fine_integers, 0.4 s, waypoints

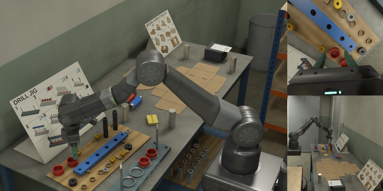R 668 268 76, -1 0 -100, -65 76 0, 60. Base. Camera -214 1256 1147, 42 -74 -53, -87 -49 0
66782,26809,7610,10820,-29430,5,5961,0,0,0

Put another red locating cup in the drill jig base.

68155,27717,6571,10774,-29521,34,5961,10,5,-5
